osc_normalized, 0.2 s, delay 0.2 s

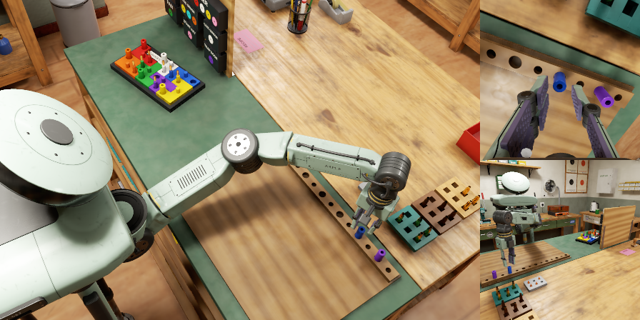R 792 -268 990, 0 0 -100, 39 -92 0, 31. Base. Camera 163 -593 2079, 33 49 -81, 86 -50 4

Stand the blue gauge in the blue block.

[0.000, 0.002, -0.039, 0.000, 0.000, 0.000, 0.82, 0.000, 0.000, 0.000]
